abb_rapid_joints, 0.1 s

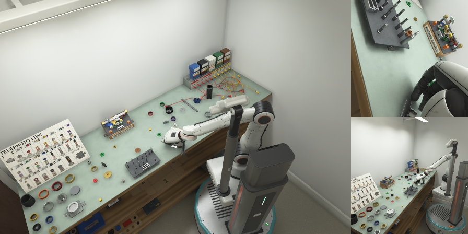R joints -71 -15 136 -56 39 32, 290 380 824, 26 -17 -95, 56 83 0, 27, tips 23 33 155, 23 100 156, 9 62 105, -14 57 94, -30 55 84. Torso joints 314. Base. Camera -673 519 2110, 69 -12 -72, -23 -97 -7
MoveAbsJ [-70.7,-14.9,135.8,-55.8,38.6,32.0], vmax, fine, tool0;
g_MoveTo 26.7;
Set_thumb [23.1,33.0,154.5];
Set_index [23.5,100.3,156.3];
Set_middle [9.2,61.7,104.8];
Set_ring [-14.3,57.4,93.6];
Set_little [-30.2,55.5,84.4];
Set_torso [313.6];
Set_base [0.0,0.0,0.0];

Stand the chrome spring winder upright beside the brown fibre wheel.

MoveAbsJ [-77.1,-12.0,134.9,-70.0,48.5,38.4], vmax, fine, tool0;
g_MoveTo 26.9;
Set_thumb [23.1,33.1,154.5];
Set_index [23.5,100.4,156.3];
Set_middle [9.3,61.7,104.4];
Set_ring [-14.4,57.6,93.1];
Set_little [-29.7,56.1,84.0];
Set_base [0.0,0.1,0.0];
